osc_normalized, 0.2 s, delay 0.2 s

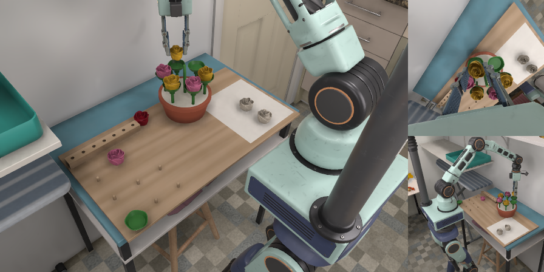R 608 -67 997, 0 -1 -100, -55 -83 1, 41. Base. Camera -146 531 1586, 50 -49 -72, -67 -74 3

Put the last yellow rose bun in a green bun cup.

[0.003, 0.000, -0.068, 0.000, 0.000, 0.000, 0.44, 0.000, 0.000, 0.000]
